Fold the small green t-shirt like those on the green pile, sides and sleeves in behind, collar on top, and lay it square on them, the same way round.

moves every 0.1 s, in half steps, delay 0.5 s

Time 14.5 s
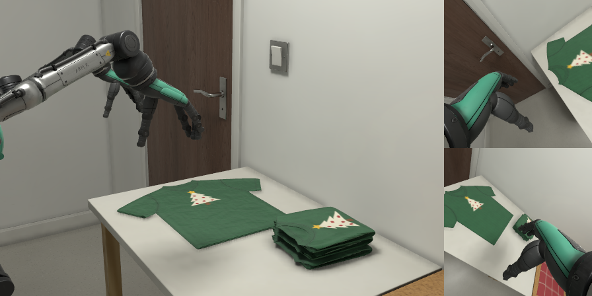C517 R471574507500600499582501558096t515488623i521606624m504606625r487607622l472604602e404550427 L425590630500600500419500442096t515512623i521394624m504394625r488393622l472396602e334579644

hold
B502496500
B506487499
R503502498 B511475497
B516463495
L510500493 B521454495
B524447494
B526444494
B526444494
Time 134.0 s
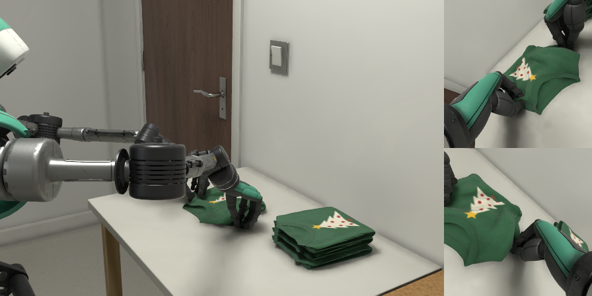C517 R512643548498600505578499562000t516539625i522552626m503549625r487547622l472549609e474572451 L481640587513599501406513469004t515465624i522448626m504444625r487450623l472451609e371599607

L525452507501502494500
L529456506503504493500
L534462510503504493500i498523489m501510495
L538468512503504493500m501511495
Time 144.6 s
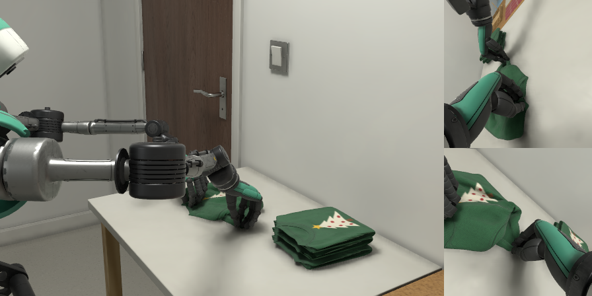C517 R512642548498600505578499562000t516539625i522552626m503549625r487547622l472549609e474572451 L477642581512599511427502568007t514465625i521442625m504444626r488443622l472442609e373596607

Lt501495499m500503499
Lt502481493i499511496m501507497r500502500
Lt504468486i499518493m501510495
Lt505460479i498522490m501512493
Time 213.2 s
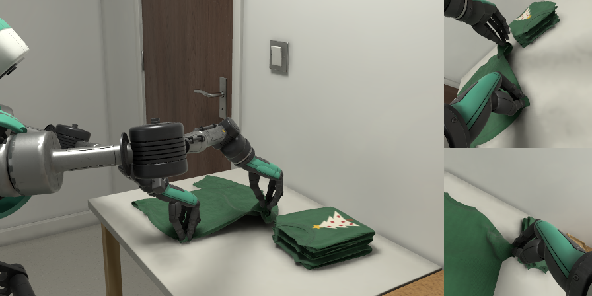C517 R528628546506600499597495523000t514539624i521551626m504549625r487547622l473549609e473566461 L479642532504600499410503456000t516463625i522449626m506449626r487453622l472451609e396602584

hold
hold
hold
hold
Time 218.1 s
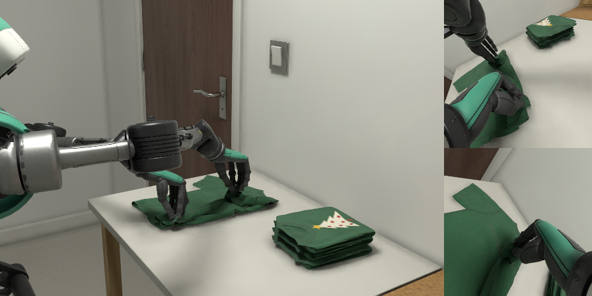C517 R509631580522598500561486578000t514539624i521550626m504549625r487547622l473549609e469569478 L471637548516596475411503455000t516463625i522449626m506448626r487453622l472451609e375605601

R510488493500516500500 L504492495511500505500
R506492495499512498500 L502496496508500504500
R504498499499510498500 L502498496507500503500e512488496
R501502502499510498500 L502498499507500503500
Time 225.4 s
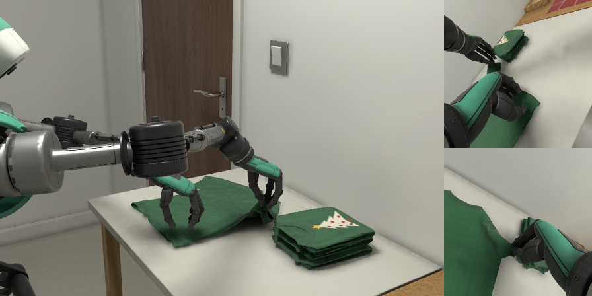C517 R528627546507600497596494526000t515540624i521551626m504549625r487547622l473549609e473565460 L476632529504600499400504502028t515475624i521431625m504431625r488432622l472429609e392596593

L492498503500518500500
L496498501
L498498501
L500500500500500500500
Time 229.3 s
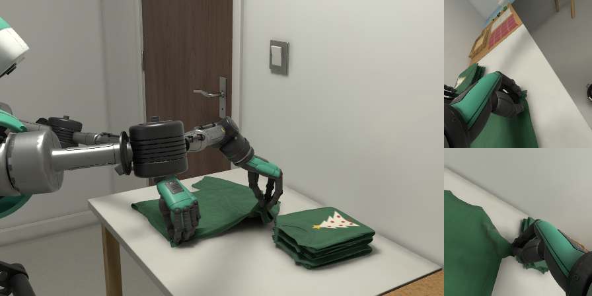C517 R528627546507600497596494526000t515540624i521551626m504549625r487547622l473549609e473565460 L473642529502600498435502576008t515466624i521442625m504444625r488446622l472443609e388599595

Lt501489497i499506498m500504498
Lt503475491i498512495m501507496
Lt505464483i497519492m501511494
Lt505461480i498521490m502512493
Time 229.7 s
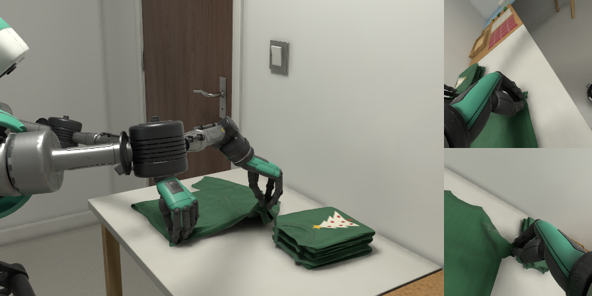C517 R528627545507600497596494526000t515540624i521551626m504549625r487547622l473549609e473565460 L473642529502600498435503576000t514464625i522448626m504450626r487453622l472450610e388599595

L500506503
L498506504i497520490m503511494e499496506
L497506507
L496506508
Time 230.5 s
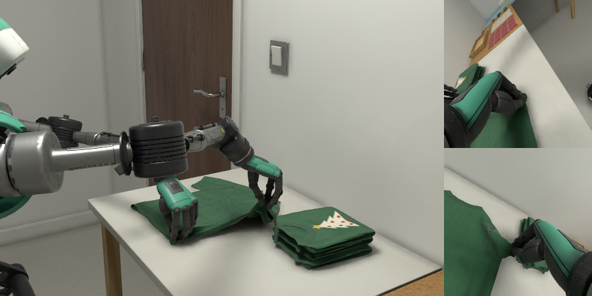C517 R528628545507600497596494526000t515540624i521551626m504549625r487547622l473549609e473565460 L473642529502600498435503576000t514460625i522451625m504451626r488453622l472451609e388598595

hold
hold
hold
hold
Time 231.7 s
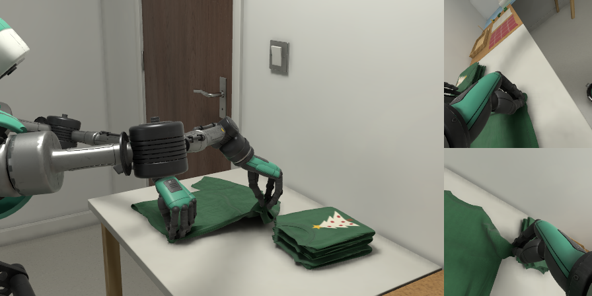C517 R527627546507600497596494527000t515540624i521551626m504549625r487547622l473549609e473565460 L471642531502600497435503576000t515460625i522451625m505451626r487453622l472451609e387598597

R492492516500494497500 L496490505494502495500
R490492517500492497500 L496490505494500495500
R488494518499492498500 L496492505493500493500
R490494520499492498500 L495492506493502493500
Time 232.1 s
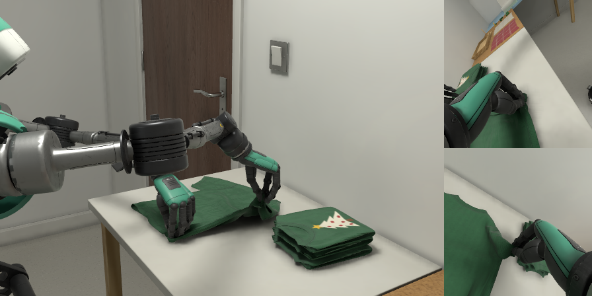C517 R526624550508600496594494533000t515540624i521551626m504549625r487547622l473549609e473564462 L471640532506600493436509577000t515461625i522451625m505451626r487453622l472451609e384599598

R490496520498490497500 L494492509491502494500t505463481
R488496521498490497500 L495492511491502494500
R488496521498490497500 L494492509490502493500
R489496523498490494500 L494494509490502493500
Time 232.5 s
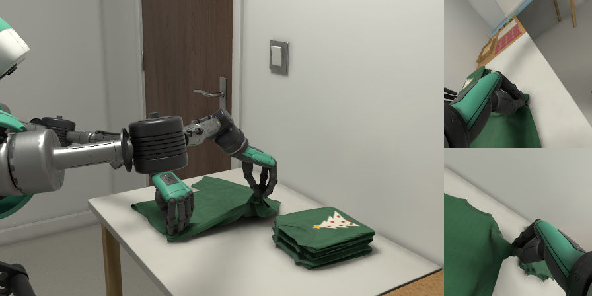C517 R524623553510599497593492537000t515540624i521551626m504549625r487547622l473549609e473564463 L471638532509599489437515576000t515461625i522451625m505451626r487453622l472451609e381601600

R488498521498490494500 L493496510490502493500
R490500520498490497500e496494515 L493498510490504493500
R490502520498490497500 L494498509490504493500
R490502520498490497500 L494500509490502493500
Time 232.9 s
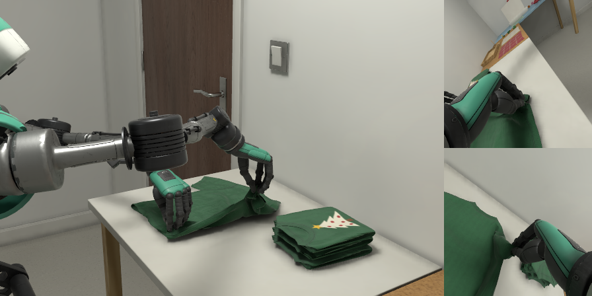C517 R522622558513599496589491545000t515540624i521551626m504549625r487547622l473549609e472564466 L469636534515597481440524576000t515460625i522451625m505450626r487453622l472451609e377603602

R488508518498490497500 L494502509490502493500
R488510521498490497500 L494500509489504491500
R490512520498490497500 L494502509489504491500
R490512517498490497500 L494502509490502493500
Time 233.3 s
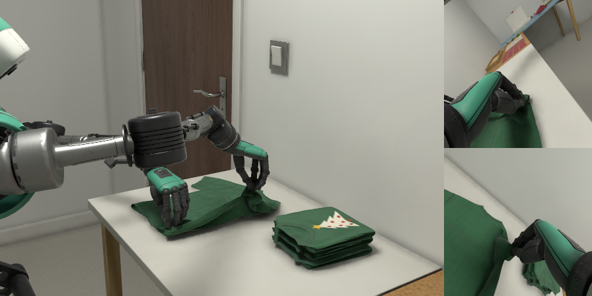C517 R520622562516599495586489551000t514540624i521551626m504549625r487547622l473549609e471563469 L468636536519595474443532576000t515460625i522451625m505450626r487453622l472451609e372605603

R490514517498492497500 L494502509491500494500
R492514516499492498500 L496502508491500494500
R492514513499492498500 L496504508491500494500
R494514512500494497500 L496504508491500494500
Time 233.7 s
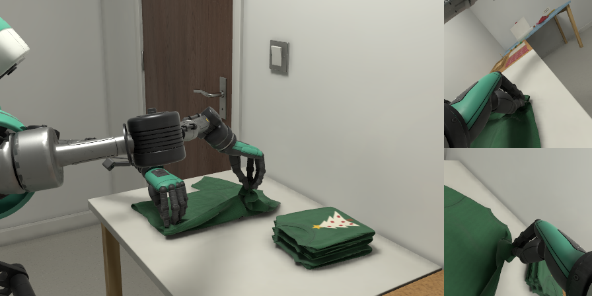C517 R518624566518598494581488557000t514540624i521551626m504549625r487547622l473549609e471564472 L467636538524591466447542574000t515460625i522451625m505450626r487453622l472451609e368609603

R494514512499496496500 L495504506493500493500
R493514510498496497500 L496504505494500495500
R494514509499496498500 L496504505494500495500e490506500
R494514509500496497500 L496506505492500496500
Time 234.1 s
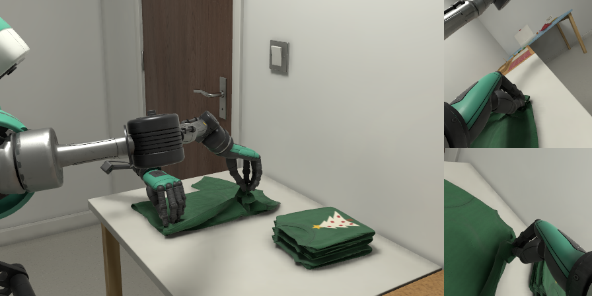C517 R516627570521598494577488563000t514540624i521550626m504549625r487547622l473549609e470566474 L466637539529587459449550571000t515460625i522451625m505450626r487453622l472451609e364612602

R494516509 L498506504493500497500
R495516506499498498500 L498504504495500496500
R498510504 L498504501
hold
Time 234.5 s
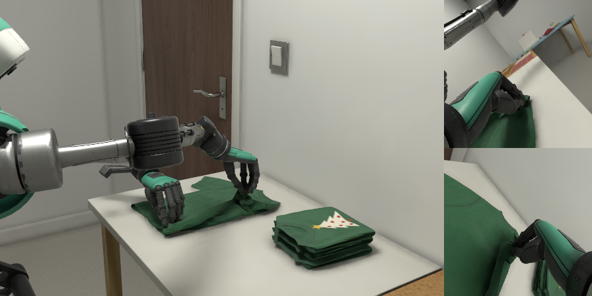C517 R515631572523597494575486565000t514540624i521550626m504549625r487547622l473549609e469568477 L466637541532583455452555568000t515460625i522451625m505450626r487453622l472451609e361614602

hold
hold
hold
hold
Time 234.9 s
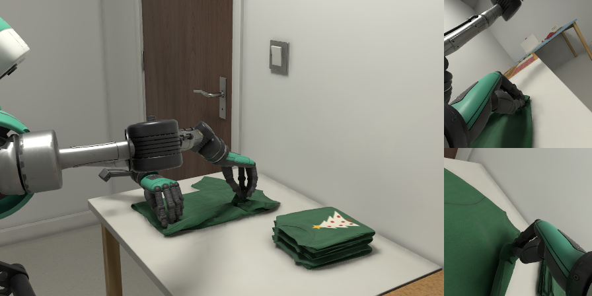C517 R514633573524597494574486566000t514540624i521550626m504549625r487547622l473549609e469570478 L466639541534581452453558566000t515460625i522451625m505450626r487453622l472451609e360616601

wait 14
Rt504528487i498484493m500495497r500503500l499503501
R498500501t502508496i499501499m500508500r499514502l497513502
R498502501t501486500i500518500m500519501r499522501l498520501
R498502501t501479501i499523500m500525502r500523500l500521500
R498502501t501476502i500522499m500519500r501515499l502513499e498494504
R498502501t500488500i500510499m500509499r501508499l502507499
R498502501t500497500m500502499l501505499
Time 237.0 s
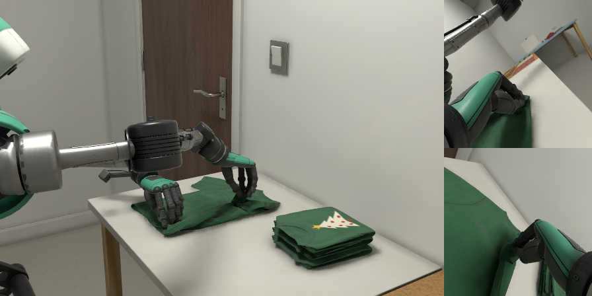C517 R514633574524597494574486566000t514540624i522551626m504550625r487551622l471553610e469570478 L466639541534581452453558566000t515460625i522451625m505450626r487453622l472451609e360616601

R498502501
R500502503
hold
R500492500
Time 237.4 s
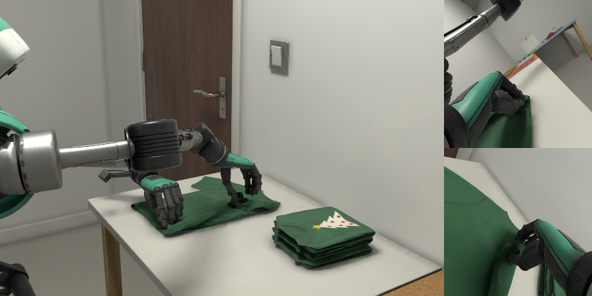C517 R514634574524597494574486566041t515519624i521575625m504575625r487574622l472574610e469569479 L466638541534581452453558566000t515460625i522451625m505450626r487453622l472451609e360616601

R500482497501500502500
R502476496502498503500
R501476494502498503500
R503474490502498503500
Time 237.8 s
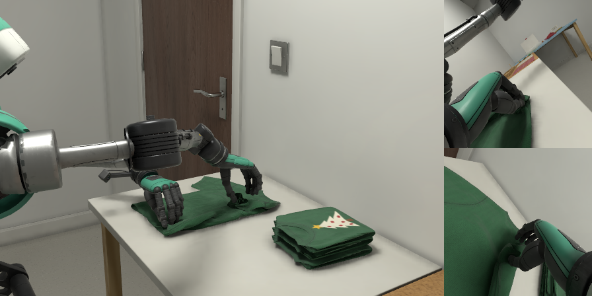C517 R514635574524597494574486566041t515519624i521575625m504575625r487575622l472577609e468569479 L466639541534581452453558566000t515460625i522451625m505450626r487453622l472451609e360616601

R508474487504498505500
R510476483502498506500
R512478479501498504500
R512482476504498505500
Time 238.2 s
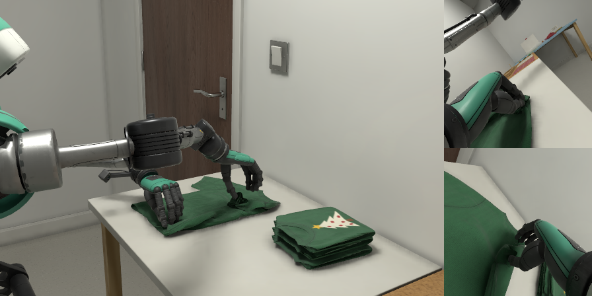C517 R514630574522597495573486566041t516519624i521575625m504575625r487575622l472577609e469568477 L466639541534581452453558566000t515460625i522451625m505450626r487453622l472451609e360616601

R516486474504498505500
R517490473502498503500
R516490474502498503500e506492474
R512494476502498503500e504492475
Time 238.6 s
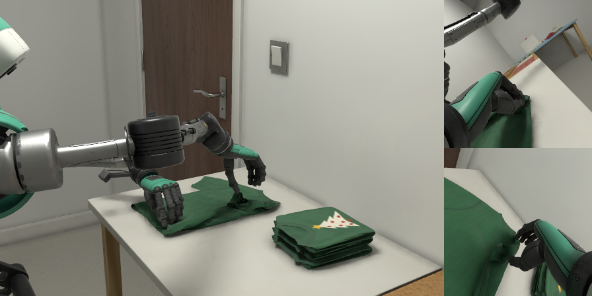C517 R516625570519598497573488568041t516519624i521575625m504575625r487575622l472577609e471566473 L466639541534581452453558566000t515460625i522451625m505450626r487453622l472451609e360616601

R511496477
hold
R502498496
hold
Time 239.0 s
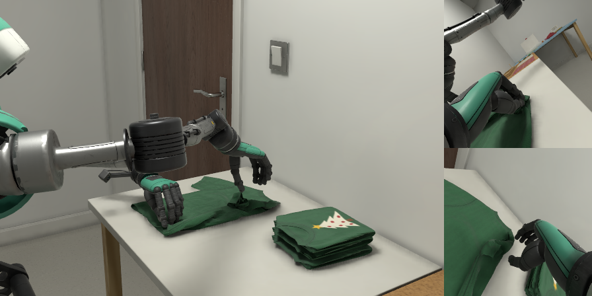C517 R519623565516599500572488568041t515519624i521575625m504575625r487575622l472577609e472565466 L466639541534581452453558566000t515460625i522451625m505450626r487453622l472451609e360616601

R500500500
hold
hold
hold
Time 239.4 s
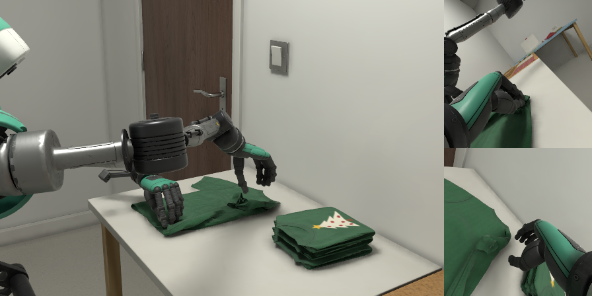C517 R521623562516599500572489568041t515519624i521575625m504575625r487575622l472577609e473565464 L466639541534581452453558566000t515460625i522451625m505450626r487453622l472451609e360616601

hold
R499500498
hold
R500500500
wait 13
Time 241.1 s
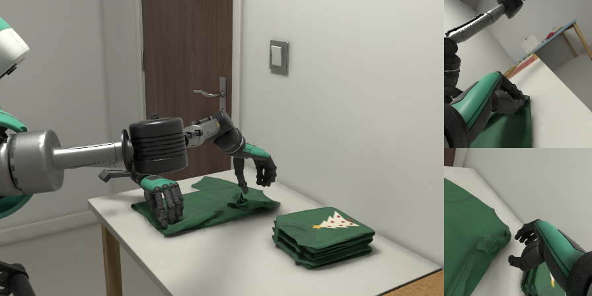C517 R521623562516599500572489568041t515519624i521575625m504575625r487575622l472577609e473565464 L466639541534581452453558566000t515460625i522451625m505450626r487453622l472451609e360616601

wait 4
R498510494500504503500t500506500i500496500m500495500r500494500l500495500
R499522488499508506500t500512500i500490500m500489500r500488500l500490500
R498526487499512506500i500489500m500489500l500489500
R497524490499512506500t499504500i500494500m500495500l500495500
R496522491501510504500t499503500i500496500m500497500l501497500
R495520494501508504500t500503499i500499500m500499500
R496518495500506503500t501513496i500495499m500496499
R498516497500506503500t500502499i500499500m500499500
R498514497t501508498i500496499m500498499
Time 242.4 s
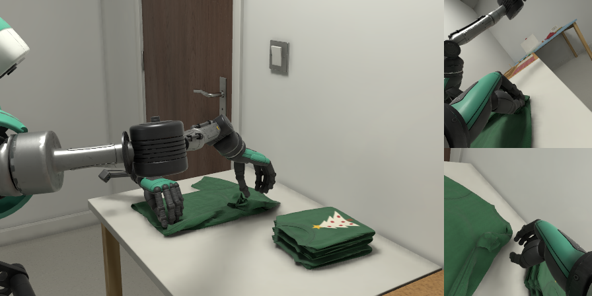C517 R520627560512599499577491564020t516530624i521565625m504564625r487564622l472567610e473567463 L466639541534581452453558566000t515460625i522451625m505450626r487453622l472451609e360616601

R497512500500502500500t499494502i500501501m500501501
R497508502500502500500
R496508508i500502501
R494506512t500497501
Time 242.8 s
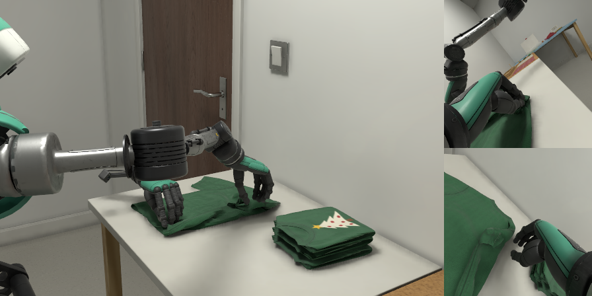C517 R519632558509600498581494559009t516538622i521561624m504561625r487563622l473565610e473568464 L466639541534581452453558566000t515460625i522451625m505450626r487453622l472451609e360616601

R490506517
R488504521e495496521
R485504523
R486502522
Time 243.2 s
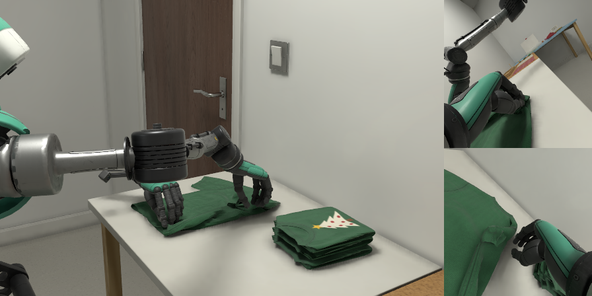C517 R519634559509600498582494558014t515533624i521562625m504562626r487563622l473565610e473570465 L466639541534581452453558566000t515460625i522451625m505450626r487453622l472451609e360616601

R486504522
R488504521
R487502519
R488500518
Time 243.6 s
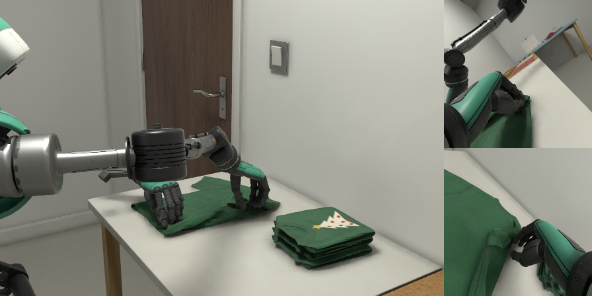C517 R516636563509600498582494558016t515531625i521562625m504562626r487563622l473565610e472569469 L466639541534581452453558566000t515460625i522451625m505450626r487453622l472451609e360616601

R488500518
R490502520
R488502521
R488500518
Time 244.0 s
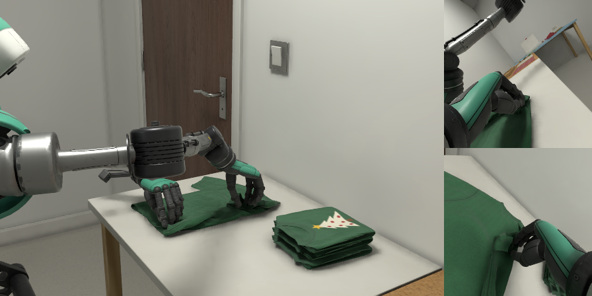C517 R514637568509600498582494558016t515531625i521562625m504562626r487563622l473565610e471570473 L466639541534581452453558566000t515460625i522451625m505450626r487453622l472451609e360616601

R488500518
R490502517
R491502514
R491502514
